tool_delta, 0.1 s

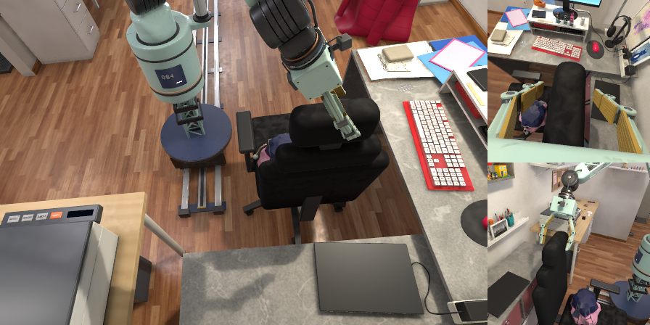R 218 586 497, 53 85 3, 6 0 -100, 131. Base. Camera 1748, -7 85 52, 100 8 0

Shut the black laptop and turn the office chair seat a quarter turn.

R507500476500500500519 B500500500
